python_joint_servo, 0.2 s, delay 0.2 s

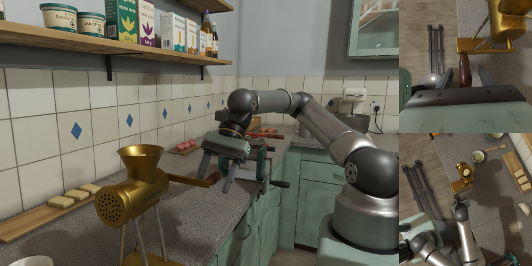R joints 61 73 111 135 -64 59 -15, 383 164 171, 13 53 -84, 99 0 15, 60. Torso joints 534. Camera 138 725 419, 44 -88 -20, -89 -45 0
arm.servo_j([1.070, 1.275, 1.941, 2.360, -1.118, 1.030, -0.260])
arm.gripper.move(0.060)
torso.move(0.534)

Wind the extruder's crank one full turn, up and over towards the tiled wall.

arm.servo_j([1.064, 1.272, 1.931, 2.363, -1.128, 1.021, -0.252])
